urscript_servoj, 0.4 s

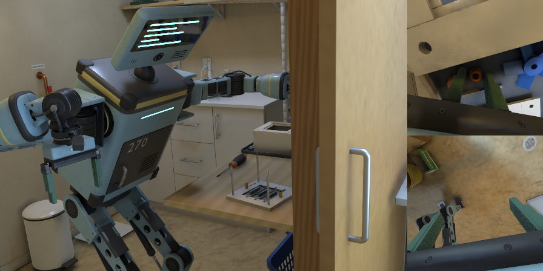R joints 108 104 -56 129 107 -104 39, 295 -467 172, 0 0 -100, -19 -98 0, 110. L joints 111 84 -84 78 -90 87 54, 435 644 29, -1 0 -100, -87 49 1, 31. Torso joints 354. Base. Camera 1112 -1091 542, -55 79 -26, 83 55 -7
servoj([1.8935, 1.8213, -0.9821, 2.2562, 1.8592, -1.8227, 0.6760]) # right
rq_move(0) # right
servoj([1.9377, 1.4739, -1.4657, 1.3634, -1.5740, 1.5116, 0.9476]) # left
rq_move(184) # left
set_torso([0.354])
set_base([0.000, 0.000, 0.0000])

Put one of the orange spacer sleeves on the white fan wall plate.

servoj([1.9250, 1.4728, -1.4704, 1.3613, -1.5712, 1.4930, 0.9463]) # left
rq_move(255) # left
